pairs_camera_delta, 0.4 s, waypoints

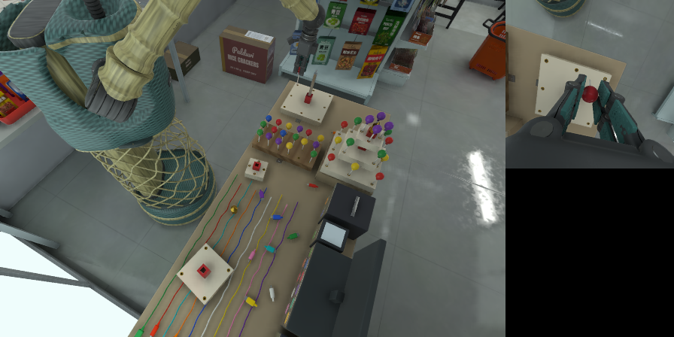R 223 -468 1123, -6 52 85, 44 -75 49, 23. Base. Camera 1704, 2 -51 -86

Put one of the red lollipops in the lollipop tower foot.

position x=+15 y=-25 z=+39 rotation rx=+0.4 ry=+0.2 rz=-0.1 grip=-4 | base forward=+0 left=+0 turn_left=+0.0
